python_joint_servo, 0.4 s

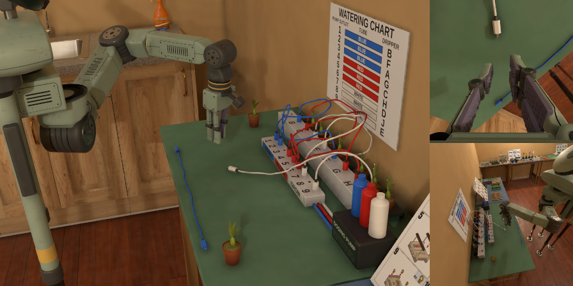R joints -56 111 81 115 68 95 5, 636 -14 116, -5 10 -99, -90 -43 0, 24. Torso joints 601. Base. Camera 133 -1215 720, 34 83 -44, 91 -41 -6
arm.servo_j([-0.983, 1.939, 1.416, 2.007, 1.181, 1.657, 0.081])
arm.gripper.move(0.024)
torso.move(0.601)
base.move(0.000, 0.000, 0.000)

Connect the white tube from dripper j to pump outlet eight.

arm.servo_j([-0.896, 1.874, 1.528, 1.987, 1.279, 1.543, -0.023])
arm.gripper.move(0.021)
